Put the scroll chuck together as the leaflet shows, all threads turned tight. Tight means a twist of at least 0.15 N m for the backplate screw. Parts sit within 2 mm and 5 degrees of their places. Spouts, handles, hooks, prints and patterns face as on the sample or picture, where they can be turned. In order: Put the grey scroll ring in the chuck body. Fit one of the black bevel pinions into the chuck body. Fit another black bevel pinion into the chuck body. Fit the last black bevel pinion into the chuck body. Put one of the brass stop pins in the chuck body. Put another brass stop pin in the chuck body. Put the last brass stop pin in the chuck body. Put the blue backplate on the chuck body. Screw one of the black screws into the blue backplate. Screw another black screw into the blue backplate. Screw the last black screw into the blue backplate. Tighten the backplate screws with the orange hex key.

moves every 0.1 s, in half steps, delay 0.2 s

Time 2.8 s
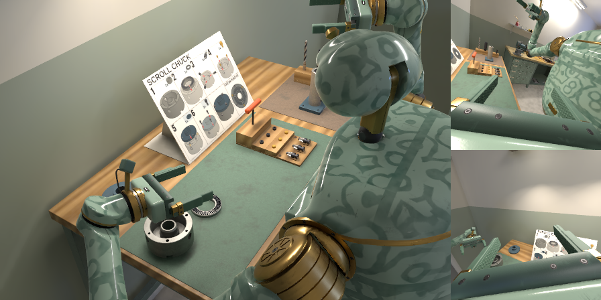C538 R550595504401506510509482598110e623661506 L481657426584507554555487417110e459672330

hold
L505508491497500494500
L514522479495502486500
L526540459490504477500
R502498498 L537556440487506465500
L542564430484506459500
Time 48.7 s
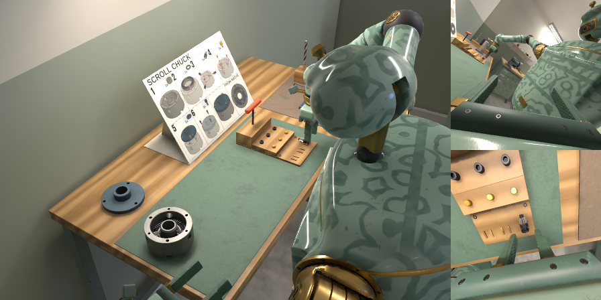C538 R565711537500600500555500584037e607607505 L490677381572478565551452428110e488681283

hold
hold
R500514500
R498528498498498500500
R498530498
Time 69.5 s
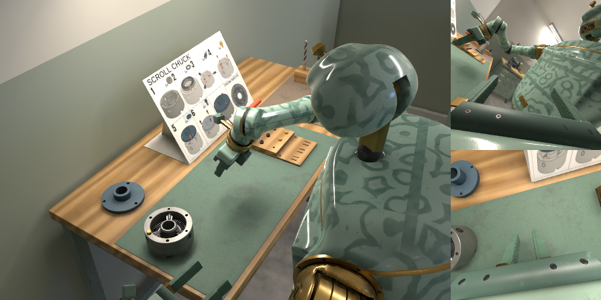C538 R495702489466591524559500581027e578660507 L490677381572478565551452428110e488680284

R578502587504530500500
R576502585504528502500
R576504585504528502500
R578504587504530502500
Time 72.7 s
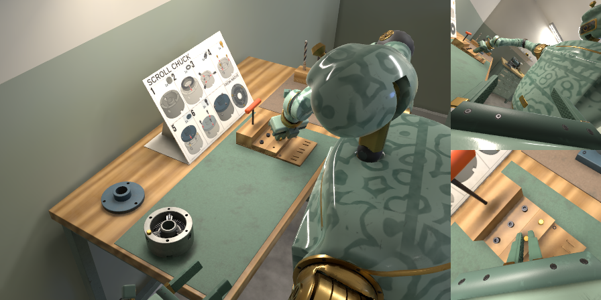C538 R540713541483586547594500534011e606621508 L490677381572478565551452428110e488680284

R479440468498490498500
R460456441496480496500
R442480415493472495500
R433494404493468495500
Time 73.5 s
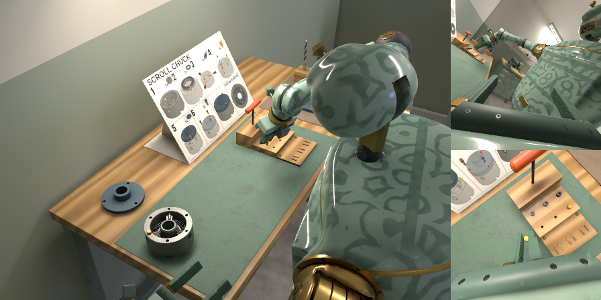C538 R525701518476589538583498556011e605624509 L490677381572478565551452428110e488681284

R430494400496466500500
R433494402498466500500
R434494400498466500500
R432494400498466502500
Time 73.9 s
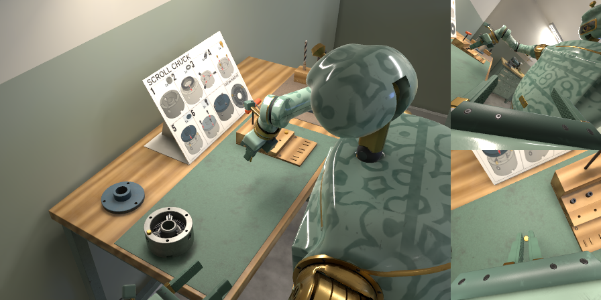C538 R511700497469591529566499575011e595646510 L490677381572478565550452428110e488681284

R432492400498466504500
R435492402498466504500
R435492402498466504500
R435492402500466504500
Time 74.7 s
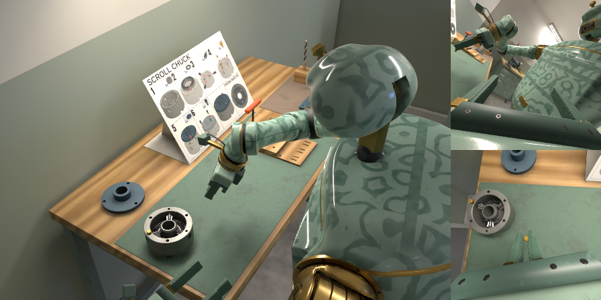C538 R483697455456589509523501597011e556672497 L490677381572478565551452428110e488681284

R451512426503474508500e455526450
R474520456501486506500
R493522485
R500514500
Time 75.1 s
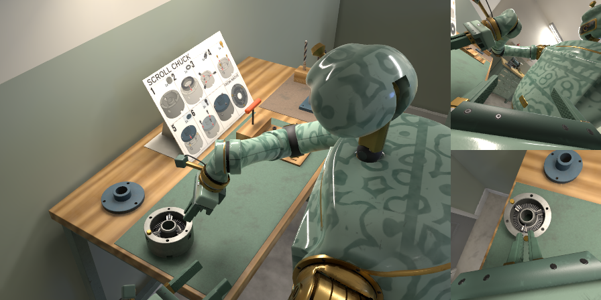C538 R471698436451587501501499600011e542678485 L490677380572478565551452428110e488681284

hold
hold
hold
hold
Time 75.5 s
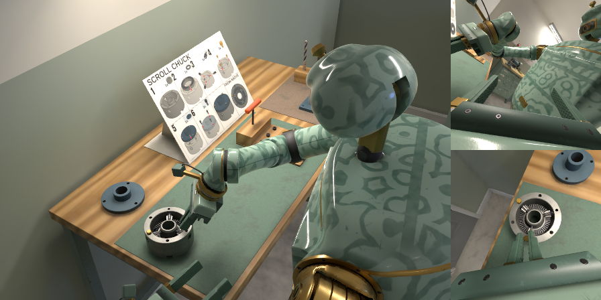C538 R469701434449586500499500600011e543680484 L490677381572478565551452428110e488681284

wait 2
R502504502
R502508504
R502512502
R502510500
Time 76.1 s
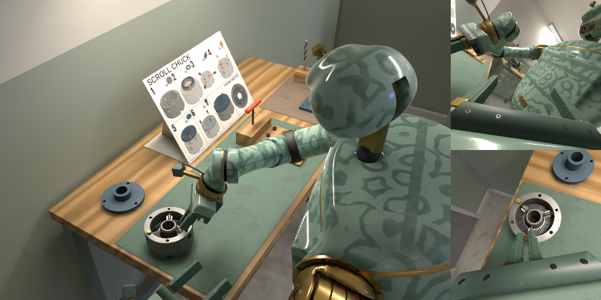C538 R470701434449586500499500600011e543680484 L490677380572478565551452428110e488681283

R502512500
R502512500
R500508500
hold
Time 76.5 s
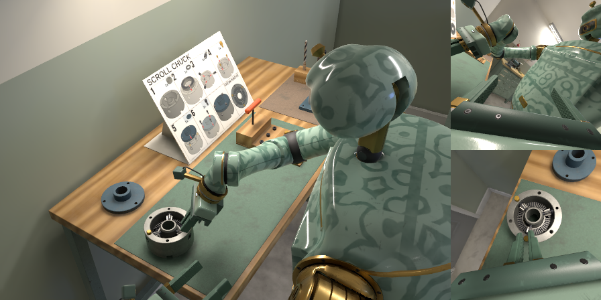C538 R470704435449586500499500600011e545681484 L490677381572478565551452428110e488681283

hold
R502500500500498500513
hold
R500498500500500500500
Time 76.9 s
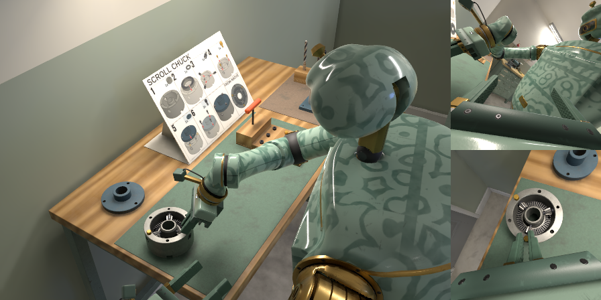C538 R470705435450586500499500600011e545681484 L490677381572478565551452428110e488681284

R500498500
R500496500
R502478502
R507462507500502500500
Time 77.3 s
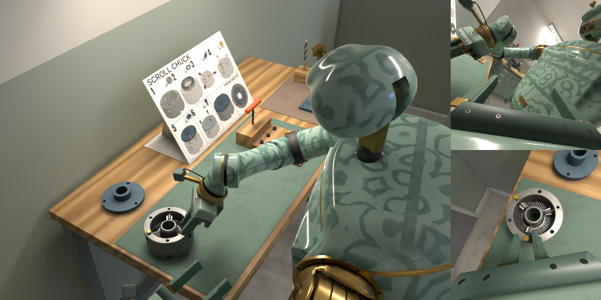C538 R470705435450586500499500600024e545681484 L490677381572478565551452428110e488681284

R525470536498512496503
R547490568497522492500
R561502589497528492500e567482550
R563504595497530492500e577480549
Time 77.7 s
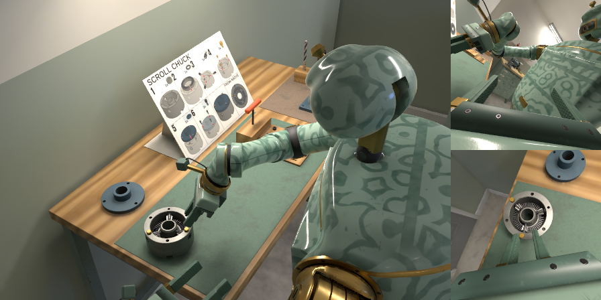C538 R473699440451587502505501600027e545678487 L490677380572478565551452428110e488681284

R563504595497532492500e581474547
R565506594497532492500
R565506594499532494500
R565506594499530494500
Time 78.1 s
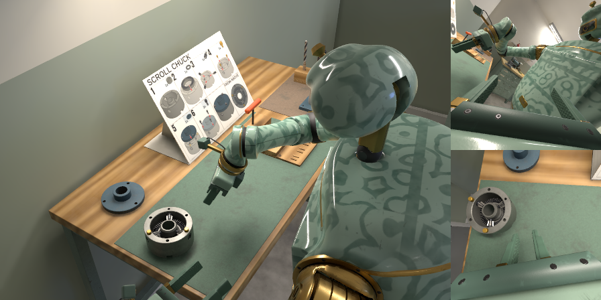C538 R486700459457590510526502596027e560673497 L490677380572478566551452428110e488681284

R563504595499532494500
R563504595502532496500
R565504592502532498500
R565504592502530498500
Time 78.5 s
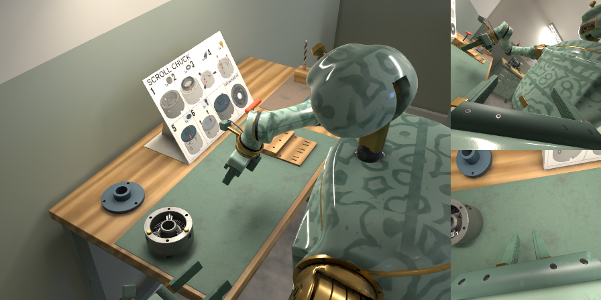C538 R499701479463591518548502588027e579663506 L490677381572478565551452428110e488681284

R565504594502530498500
R565504594502532498500
R565504594504532500500
R563504593504530500500
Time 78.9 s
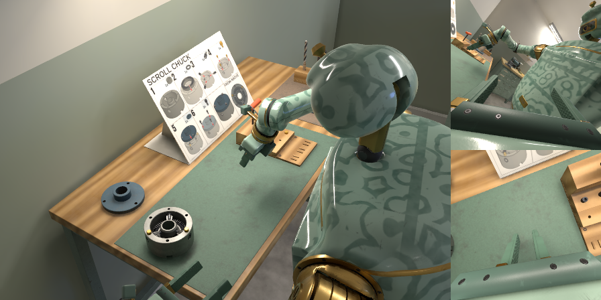C538 R513702499469591527566500575027e595647510 L490677381572478565551452428110e488681284

R565502594504530500500
R565502594504532502500
R565502592506532501500
R565502592506532503500
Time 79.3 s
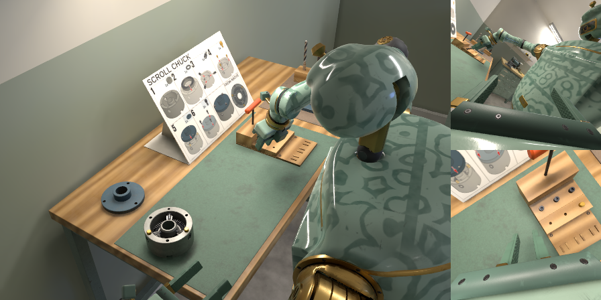C538 R526703519476590535581499558027e604626509 L490677381572478565551452428110e488681284

R565502592506530503500
R565504590506530503500
R556514579506526503500
R544522564506520503500
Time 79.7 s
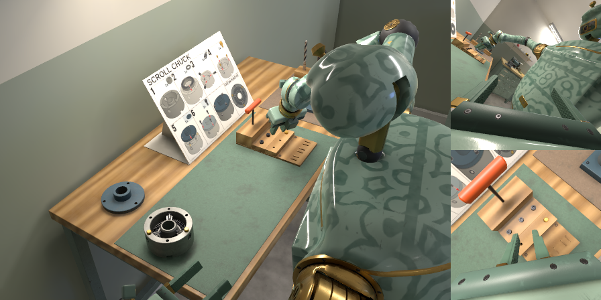C538 R539704539483588544592499539027e607614507 L490677381572478565551452428110e488681284

R527524536504512502500
R511520511
R500510500
hold
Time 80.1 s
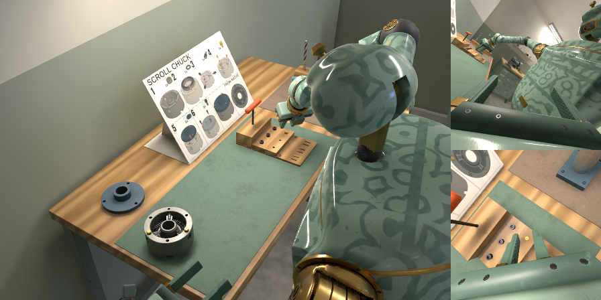C538 R547708550487587548596500527027e607614507 L490677381572478565551452428110e488681284

hold
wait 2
R498508498
R498518498
R498522500
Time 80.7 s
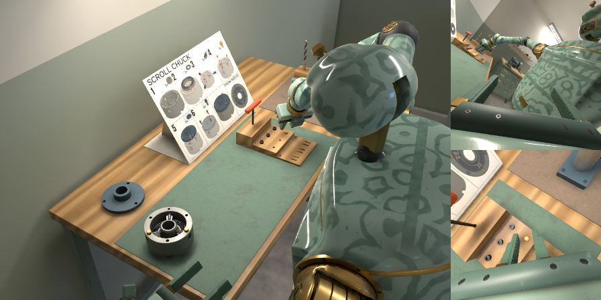C538 R547709550487587548596500527027e607615507 L490677381572478565551452428110e488681284

R500518500
R500510500
hold
hold
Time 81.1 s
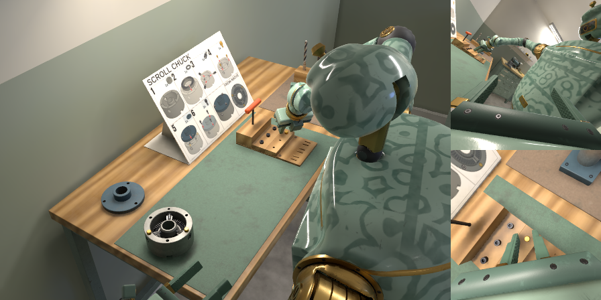C538 R546713550487587548596500527027e606618508 L490677381572478565551452428110e488681284

R502498500500500500473
hold
hold
R500500498
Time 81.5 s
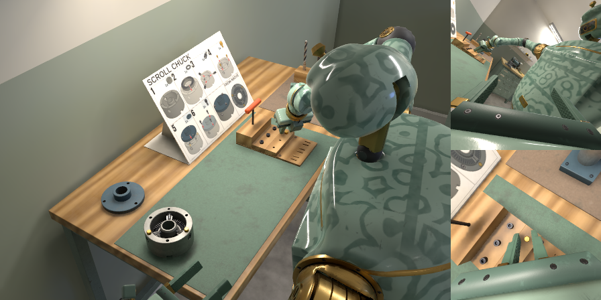C538 R546713550487586548596500527011e606619508 L490677381572478565551452428110e488681284

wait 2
R500484500
R498468498
R491448491498498500500
R482440480498494498500
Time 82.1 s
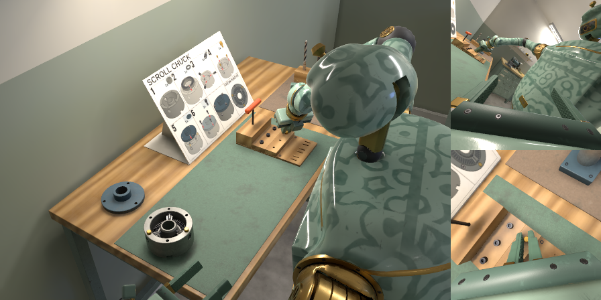C538 R546712550487587548596500527011e607618508 L490677381572478565551452428110e488681284

R458456456496484498500
R433480432496476496500
R422494419494472497500
R422494417494472499500
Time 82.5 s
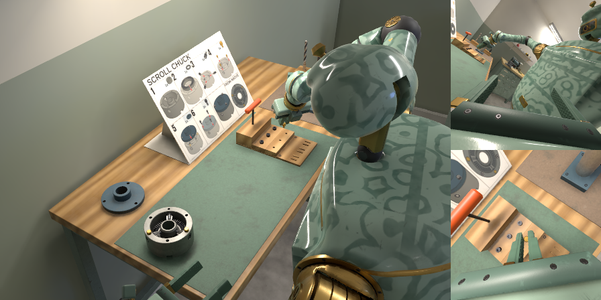C538 R542702545485587546595500532011e607611506 L490677380572478565551452428110e488681284

R422494417496472498500
R422496417496470498500
R420496417496470498500
R420494419496472500500e456614502
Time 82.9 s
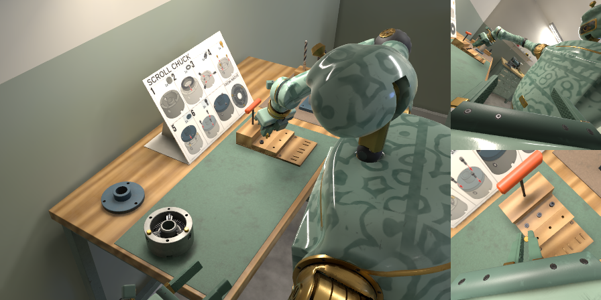C538 R526701528478589539586499550011e604624509 L490677381572478565551452428110e488681284

R420492419498472500500e442600499
R420494417500470502500e431592492
R422494417498470502500
R424494417498472502500
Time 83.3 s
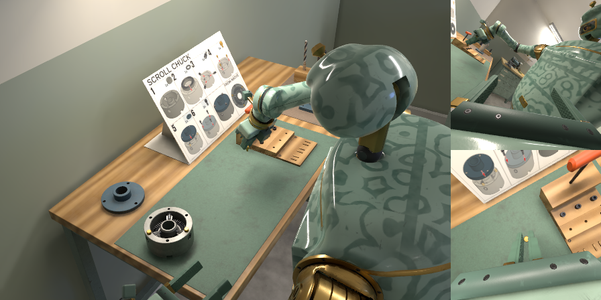C538 R509700511472591532574500567011e595647510 L490677381572478565551452428110e488681284

R422494417500472502500
R422494417500470502500
R422492419500470504500
R422492417500472504500
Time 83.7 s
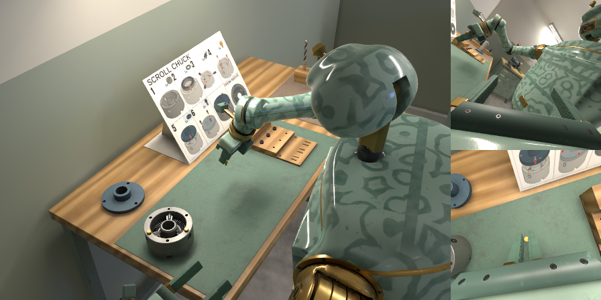C538 R493699493465590525558500581011e578662506 L490677381572478565551452428110e488681284

R422492417501472506500
R424492417501472506500e420530457
R424494417503472506500e423528453
R426496419503472506500e427520453
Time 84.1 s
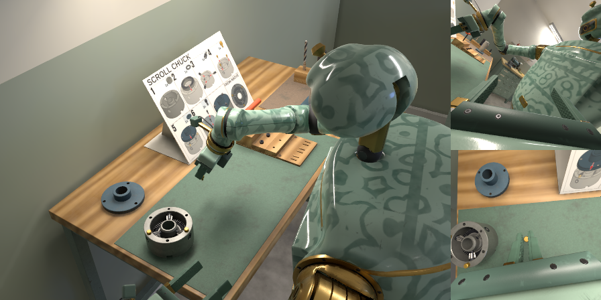C538 R476697475459589517540501592011e559670500 L490677381572478565551452428110e488681284

R433504428503474508500e442516455
R446514443503480506500e460518462
R471520469500488504500
R491520489
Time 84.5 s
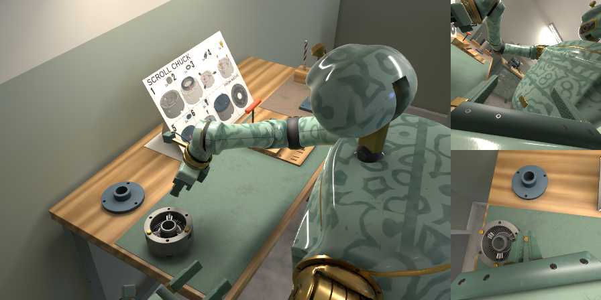C538 R461697459453588510520500598011e544674490 L490677380572478565551452428110e488681284

hold
R502504502
hold
hold
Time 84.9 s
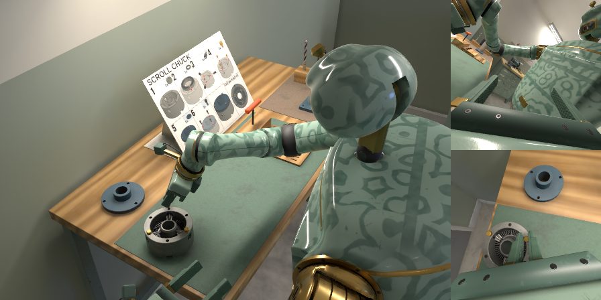C538 R457700454451587507515500599011e542676486 L490677381572478565551452428110e488681284

hold
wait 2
R500504500
R500508500
R500510500
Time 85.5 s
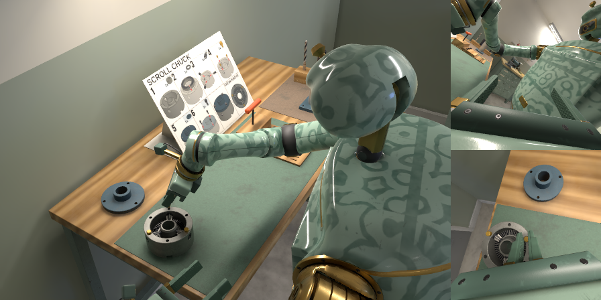C538 R457701454451587507515500599011e542676486 L490677381572478565551452428110e488681284

R500510500
R502512500
R502512500
hold
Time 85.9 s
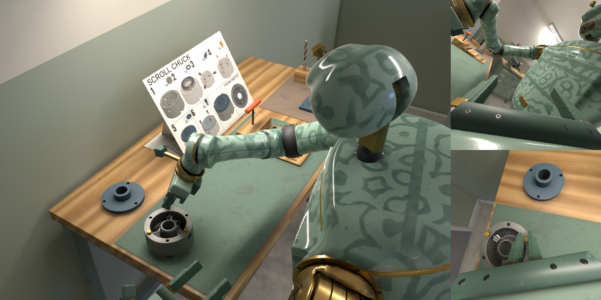C538 R456703454451587507515500599011e543677486 L490677381572478565551452428110e488681284

R500502500
hold
hold
R500500500500500500514
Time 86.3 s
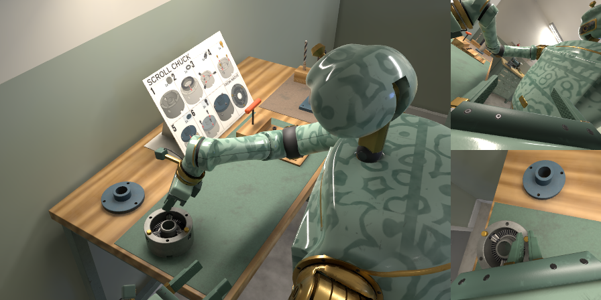C538 R457704454451587507515500599011e543678486 L490677381572478565551452428110e488681284

hold
hold
hold
R500486500500500502540
R496466502500502500540
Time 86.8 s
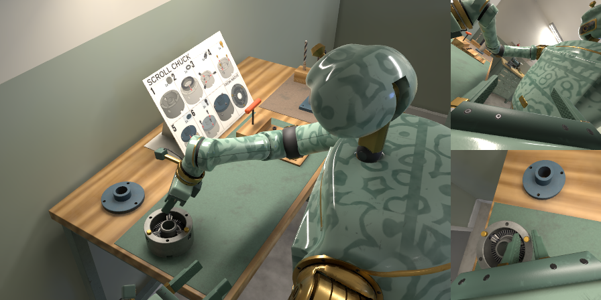C538 R456705454451587507515500599025e543678486 L490677381572478565551452428110e488681284

R476462518500510500517
R441482540500522498500
R415498558500530498500
R404504565502534500500
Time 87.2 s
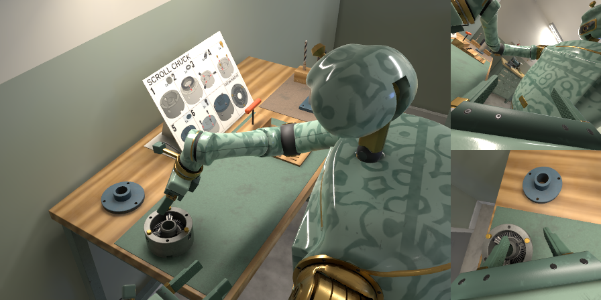C538 R454699456451587509518500598070e540675486 L490677381572478565551452428110e488681284

R404504567502534502500
R406502567502534502500
R411510563502532504500
R423524553502528504500
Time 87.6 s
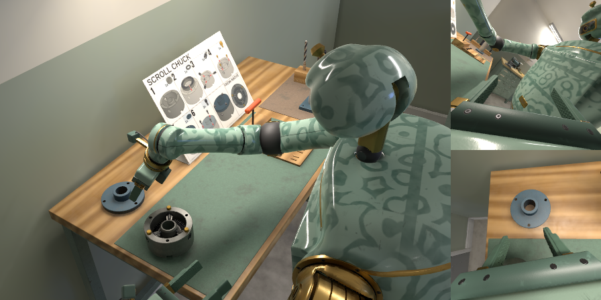C538 R435700469456587519540500592070e527669479 L490677381572478565551452428110e488681284

R447530537502520504500
R476526518
R494518505
hold
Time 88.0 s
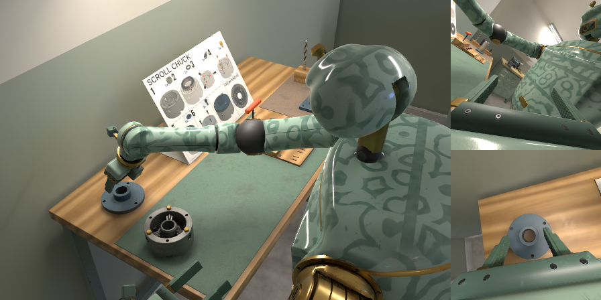C538 R420705479460587528557500582070e514660469 L490677381572478565551452428110e488681284

hold
hold
R502500500
hold
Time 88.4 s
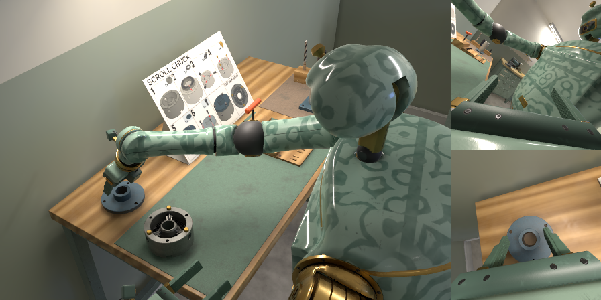C538 R419707480459586529558500581070e514660467 L490677381572478565551452428110e488681284

hold
hold
R502512502
R504526504
R504530504502500500500
